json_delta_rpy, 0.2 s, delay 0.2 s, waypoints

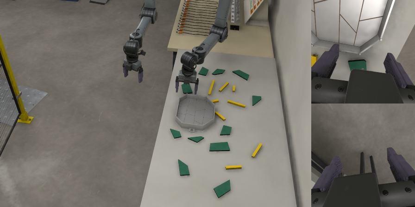R 491 -101 60, 0 0 -100, 0 -100 0, 94. L 444 232 74, 0 0 -100, 39 -92 0, 94. Base. Camera 1816 892 1301, -64 -40 -66, -54 84 1

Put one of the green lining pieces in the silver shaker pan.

{"right": {"position": {"x": 0.2, "y": 0.1, "z": -1.4}}, "left": {"position": {"x": -37.6, "y": 59.0, "z": 0.0}, "grip": 0.71}, "base": {"forward": -0.3, "left": -0.1, "turn_left": 0.0}}
